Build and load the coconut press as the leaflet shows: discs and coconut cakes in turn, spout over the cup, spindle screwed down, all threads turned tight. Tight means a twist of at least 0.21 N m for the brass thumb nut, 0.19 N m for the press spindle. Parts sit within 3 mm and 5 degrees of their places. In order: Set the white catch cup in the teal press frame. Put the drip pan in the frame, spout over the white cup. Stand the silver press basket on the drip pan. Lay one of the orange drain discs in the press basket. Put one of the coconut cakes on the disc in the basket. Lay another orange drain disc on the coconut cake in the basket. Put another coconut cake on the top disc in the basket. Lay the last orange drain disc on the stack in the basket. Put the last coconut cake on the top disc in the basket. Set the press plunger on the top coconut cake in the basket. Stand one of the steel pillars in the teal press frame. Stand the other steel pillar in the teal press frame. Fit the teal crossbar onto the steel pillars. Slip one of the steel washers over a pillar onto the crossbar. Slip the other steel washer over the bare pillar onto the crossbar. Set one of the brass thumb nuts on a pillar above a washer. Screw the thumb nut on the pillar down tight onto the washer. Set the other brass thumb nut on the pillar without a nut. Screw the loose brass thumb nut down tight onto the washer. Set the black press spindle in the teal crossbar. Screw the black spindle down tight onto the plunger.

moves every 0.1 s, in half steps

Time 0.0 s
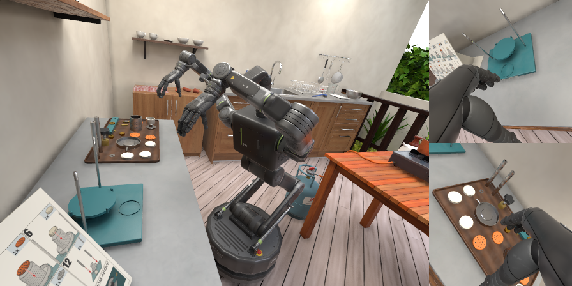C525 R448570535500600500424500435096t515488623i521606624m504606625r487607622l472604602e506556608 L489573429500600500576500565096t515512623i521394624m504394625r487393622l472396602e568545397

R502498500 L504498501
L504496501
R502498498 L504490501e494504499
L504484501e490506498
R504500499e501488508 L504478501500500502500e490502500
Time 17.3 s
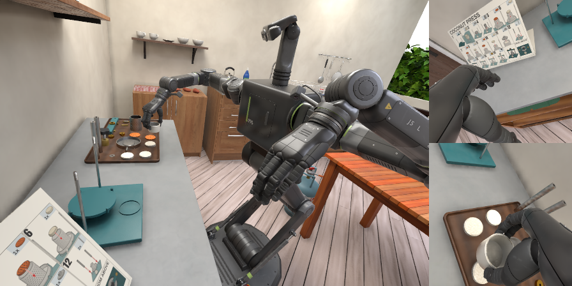C525 R436600491500600500443500418050t515510625i524575625m506575625r490542556l478542551e493546574 L541561337500600500587500549096t515512623i521394624m504394625r487393622l472396602e632545337

R520498388500474498500
R518500390500474500500e427550435
R518502390500474500500
R516502388500474500500
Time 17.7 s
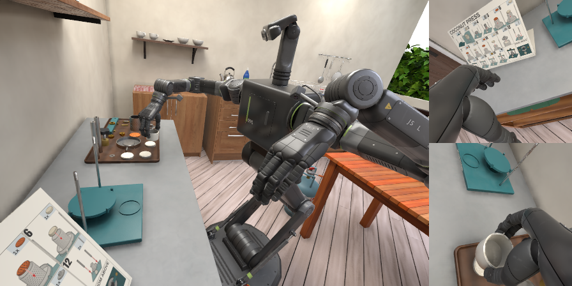C525 R440600467501600500460500408050t515510625i524575625m506574625r490542556l478542551e478557561 L541561337500600500587500549096t515512623i521394624m504394625r487393622l472396602e633545337

R516506388498474500500
R514506388498476500500 L500500500
R514508388500478500500
R512510390500482500500
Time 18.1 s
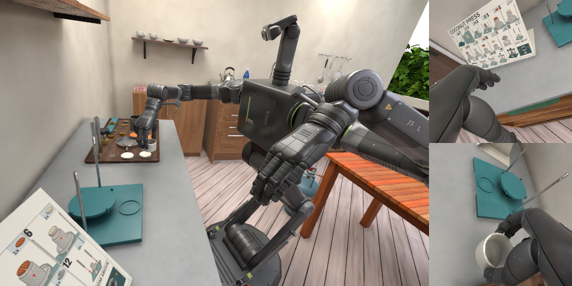C525 R443602443501600500476501403050t515510625i524575625m506574625r490542556l478542551e465566541 L541561337500600500587500549096t515512623i521394624m504394625r487393622l472396602e633545337

R510512388498486502500e462518399
R510514390498492502500
R508514390
R506516390
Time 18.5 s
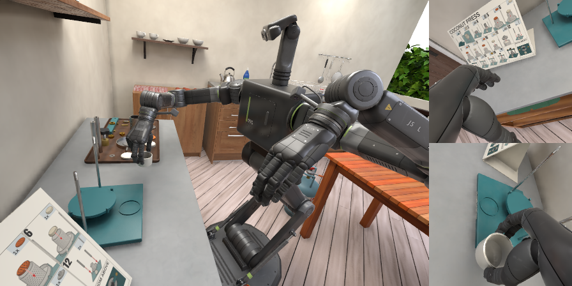C525 R445605419501600500483500401050t515510625i524575625m506574625r490542556l478542551e459570519 L541561337500600500587500549096t515512623i521394624m504394625r487393622l472396602e633545337

R504520392500500500500
R504522392
R500524394
R498528400t502516499i499491499m500494499r500501499
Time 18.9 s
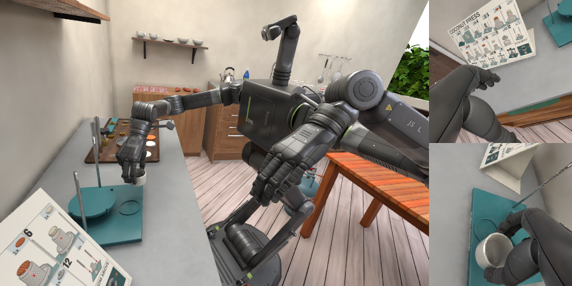C525 R446610396501600501484501401050t515510625i524575625m506574625r490542556l478542551e459573496 L541561337500600500587500549096t515512623i521394624m504394625r487393622l472396602e633545337

R496532412
R497532436
R497528464
R498522488
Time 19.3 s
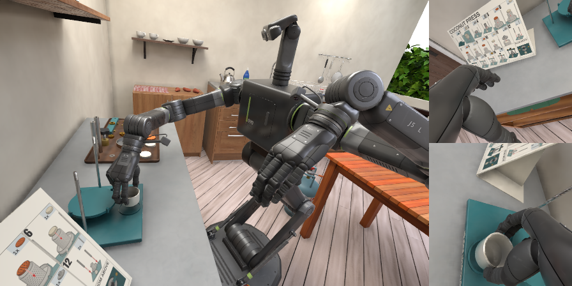C525 R446617381501600501484501401050t516510625i524575626m506575625r490543556l478542551e462575482 L541561337500600500587500549096t515512623i521394624m504394625r487393622l472396602e633545337

R498516498
R498508502
hold
hold
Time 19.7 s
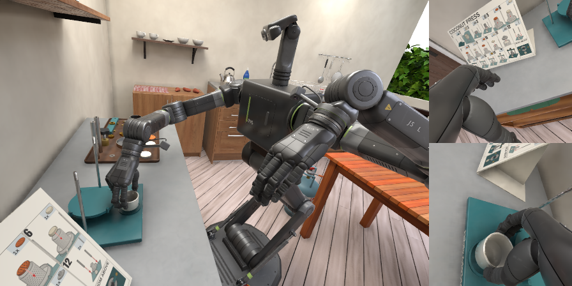C525 R445620381501600500484500401050t516510625i524575626m506575625r490543556l478542551e463576481 L541561337500600500587500549096t515512623i521394624m504394625r487393622l472396602e633545337

hold
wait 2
R502498504
R502498506
hold
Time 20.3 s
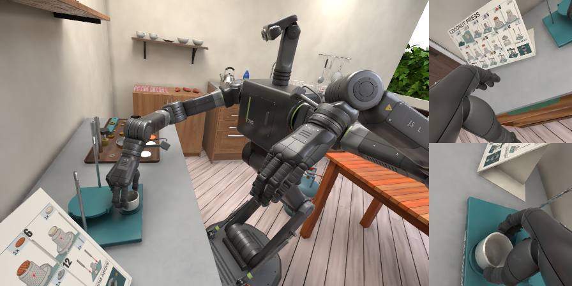C525 R446620381500600500483500401050t516510625i524575626m506575625r490543556l478542551e463576481 L541561337500600500587500549096t515512623i521394624m504394625r487393622l472396602e633545337

R500496506
R500496504
hold
R500498502
R498502502
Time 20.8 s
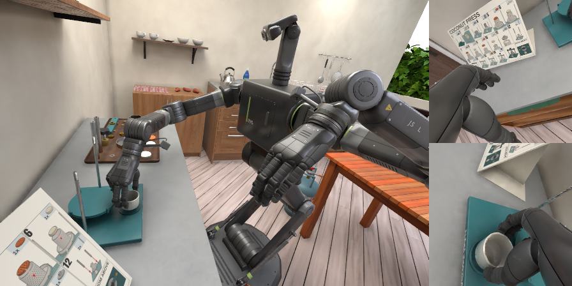C525 R446620381500600500483500401050t516510625i524575626m506575625r490543556l478542551e463576482 L541561337500600500587500549096t515512623i521394624m504394625r487393622l472396602e633545337

R498506502498500498500
R498506504t500516498
R498506504498500498500
R500508504e500498502
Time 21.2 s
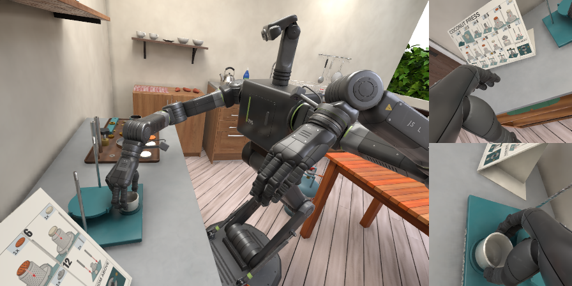C525 R445622381502600499483499401050t516510624i524575626m506575625r490543556l478542551e463577482 L541561337500600500587500549096t515512623i521394624m504394625r487393622l472396602e633545337

R500508502
R500504502
R502504502
hold
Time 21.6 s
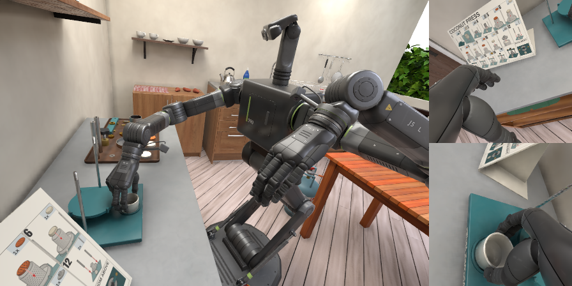C525 R445623381502600499483499401050t515510624i524575626m506575625r490543556l478542551e463577482 L541561337500600500587500549096t515512623i521394624m504394625r487393622l472396602e633545337

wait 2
R500498502t500510499i499494499m500496499
Rt500502500i500499500m500499500
Rt500499500i500501500m500501500
Rt500499500i500502500m500502500
Rt500499500i500502500m500502500
Rt500498500i500503500m500503500
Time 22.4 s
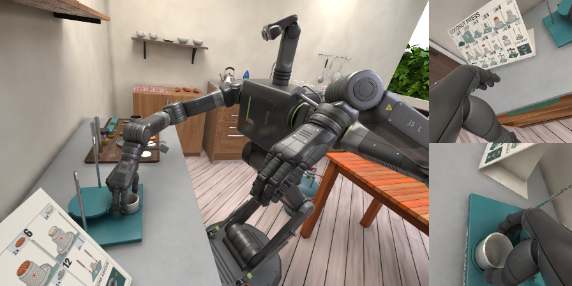C525 R445623381502600499483499401054t515508624i524578626m506577626r490543556l478542551e463577482 L541561337500600500587500549096t515512623i521394624m504394625r487393622l472396602e633545337

Rt500494500i500509500m500509500r500499502l500499501
Rt500494500i500511500m500511500r500498506l500499503
Rt500497500r500499504l500499503
Rt500501500l501499505
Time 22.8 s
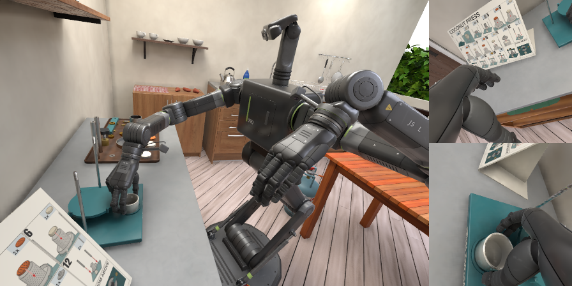C525 R445623381502600499484499401069t515503624i524587626m506586626r490541559l478541553e463577482 L541561337500600500587500549096t515512623i521394624m504394625r487393622l472396602e633545337

R500494502r500499505
R500482502t500502500r500499505l500500503
R500468502r500499505l500500502
R500458504r500500502
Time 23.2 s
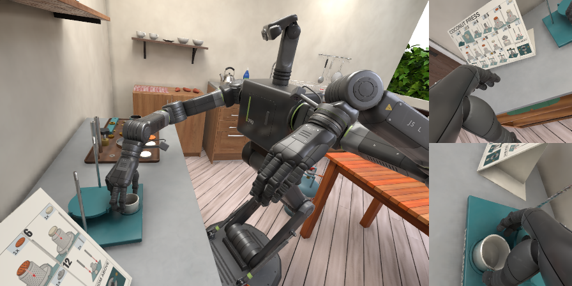C525 R445620381502600499484499401069t515504624i524589626m506588626r490540565l478540558e463576482 L541561337500600500587500549096t515512623i521394624m504394625r487393622l472396602e633545337

R500458504
R500468502l501500501
R502482502
Rl500499501
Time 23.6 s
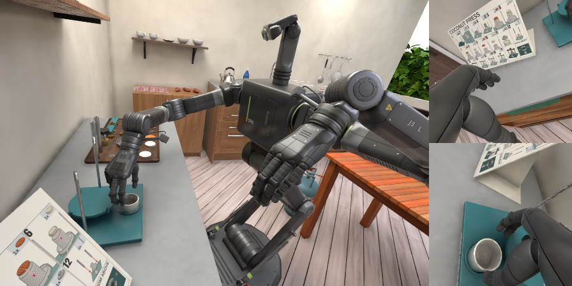C525 R445614382502600499483499401069t515504624i524589626m506588626r490540566l479540559e462573482 L541561337500600500587500549096t515512623i521394624m504394625r487393622l472396602e633545337

R500496502l500499501
hold
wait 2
Rt500493500i500509498m500505499r500500502
Rt497479496i499523492m500515496r499502517l501498507
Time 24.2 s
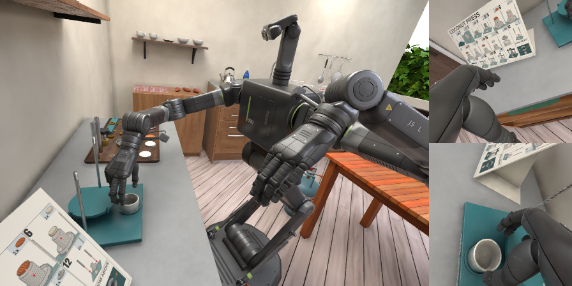C525 R445614381502600499483499401072t515503624i524591625m506589625r490540566l479539560e462573482 L541561337500600500587500549096t515512623i521394624m504394625r487393622l472396602e633545337

Rt500467488i498534485m499527491r496532545l498512534
Rt502469484i497530484m498534486r496572542l493550544
Rt500480487i498519489m498524489r498581519l490585515
Rt500491491m499513492r501555496l491571491
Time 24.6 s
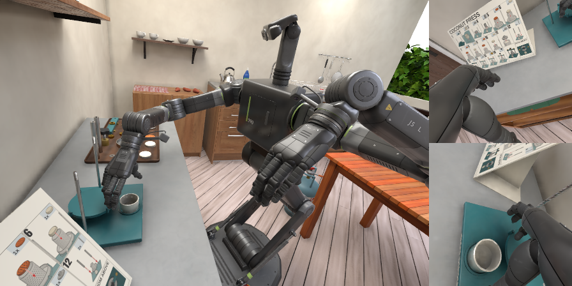C525 R445614381502600499484499401096t515467610i521628609m504625613r486604615l472587606e462573482 L541561337500600500587500549096t515512623i521394624m504394625r487393622l472396602e633545337

Ri500502498m500506495l498534482
Rr501511494l501509491
R500494504500502500500t500503503i500494505m500496504r500501501l502500500
R500482512500508500500t500505505i500495504m500496504
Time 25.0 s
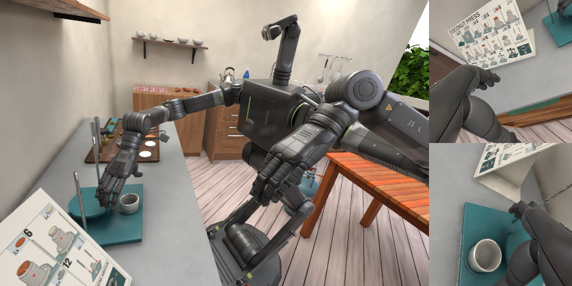C525 R445614381502600499483499401096t515464606i521629607m504630608r488628606l470622587e462573482 L541561337500600500587500549096t515512623i521394624m504394625r487393622l472396602e633545337

R500472526498514500500i500495504m500495504
R501466550498524500500m500499500
R499468572500532500500t500499499i500501500m500499500r500501500
R497474584502538500500t500501500i499500500r500500501
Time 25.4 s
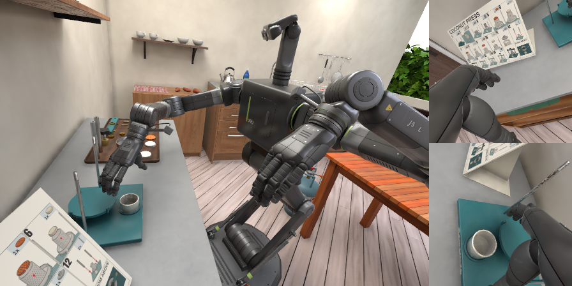C525 R445607391501600498467499406096t515468611i521624612m504625612r487625609l471620589e459572492 L541561337500600500587500549096t515512623i521394624m504394625r487393622l472396602e633545337

R496482586502540500500t500506504i500496502m500498502
R493488584500540500500t500502502i500499501m500499501e493494568
R491490580500540500500t500502502i500498502
R487492580502540500500t500497498i500502499m500501500r500500499
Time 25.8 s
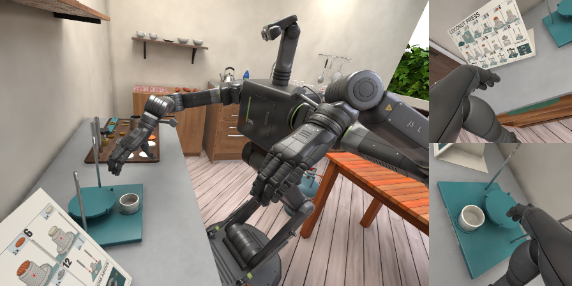C525 R444605408500600498441498419096t515471613i521623613m504624613r488625610l471620589e458571507 L541561337500600500587500549096t515512623i521394624m504394625r487393622l472396602e633545337

R487494578502538498500t500498499
R485496574502538498500
R483496574502540500500
R481498572502540500500
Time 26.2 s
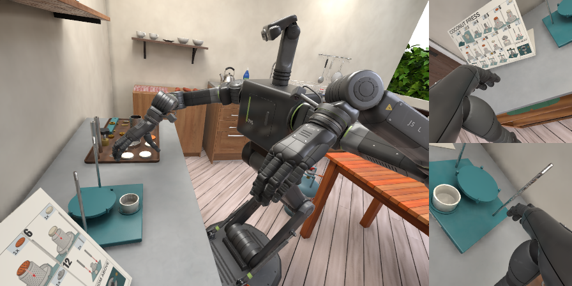C525 R441604424500600498421499439096t515469612i521624612m504625613r488625609l471620589e459571518 L541561337500600500587500549096t515512623i521394624m504394625r487393622l472396602e633545337

R481498570502540500500r500500501
R479500570500540500500
R479500568500538500500e509492538
R477500568502538500500e507490534
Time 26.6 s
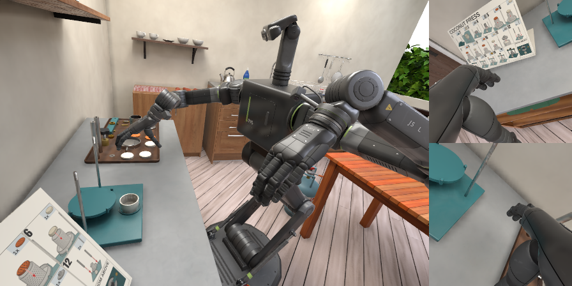C525 R436604438500600498406499465096t515469612i521624612m504625613r488625610l471620589e461571526 L541561337500600500587500549096t515512623i521394624m504394625r487393622l472396602e633545337

R475500566502540500500e507492530
R473502566502540498500
R473502566500540500500
R471504567500540500500
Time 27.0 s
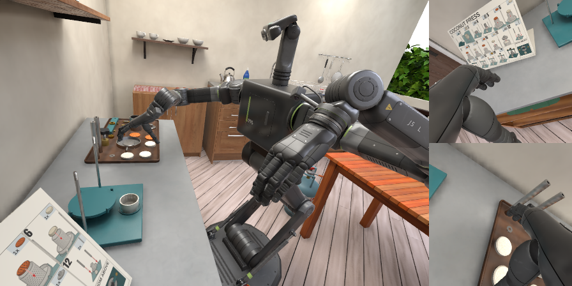C525 R431604452500600499400499494096t515469612i521624612m504625613r488625610l471620589e463570533 L541561337500600500587500549096t515512623i521394624m504394625r487393622l472396602e633545337

R471504567502538500500
R469504565502538498500
R467504565502540500500
R465508567500540500500
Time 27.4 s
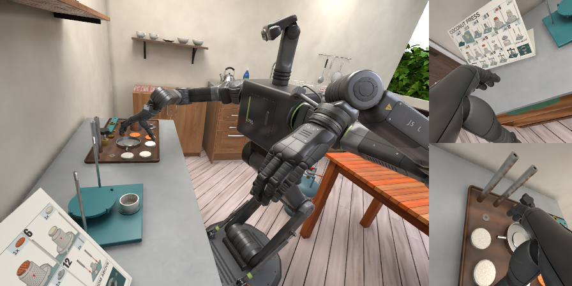C525 R424605466500600500403500522096t515469612i521624612m504625613r488625610l471620589e465569538 L541561337500600500587500549096t515512623i521394624m504394625r487393622l472396602e633545337

R463508567500540500500e508492522
R459510567500540500500e506490516
R457510567502540500500
R455516567502540500500
